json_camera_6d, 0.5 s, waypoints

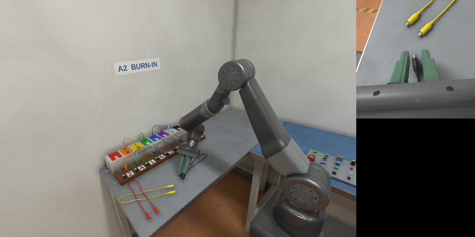R 23 257 804, -33 91 -26, -84 -16 52, 19. Base. Camera 1406, -7 -92 -39
{"arm": {"position": [0.023, 0.257, 0.804], "rotation": [-0.428, -0.390, -0.815, -0.842, -0.157, 0.517], "gripper": 0.019}, "base": [0.000, 0.000, 0.000]}

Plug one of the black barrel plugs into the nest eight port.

{"arm": {"position": [0.021, 0.297, 0.804], "rotation": [-0.368, -0.380, -0.849, -0.891, -0.118, 0.439], "gripper": 0.019}, "base": [0.000, 0.000, 0.000]}
